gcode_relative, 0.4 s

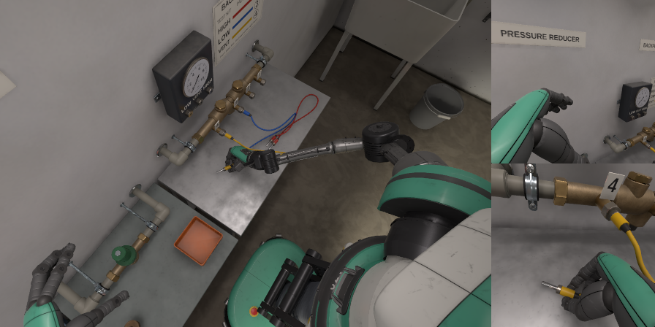R 497 -231 15, 20 35 -92, 86 -50 -1, 2, tips 16 33 125, 16 57 127, 6 44 68, -10 41 60, -21 40 55. L 458 224 488, 21 -73 -65, -91 9 -40, 96, tips 15 12 123, 21 -106 124, 4 -106 125, -13 -107 122, -28 -104 102. Base. Camera 273 119 990, 17 -37 -91, -83 -55 7

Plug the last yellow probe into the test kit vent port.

T1 G91 G1 X0.0 Y0.0 Z0.0 A0.0 B0.0 C0.0 S0.0
T1 M100 (thumb) -0.2 3.5 -0.8
T1 M100 (index) 1.4 -4.1 -1.7
T1 M100 (middle) 0.0 -0.3 1.5
T1 M100 (ring) 0.1 0.0 1.6
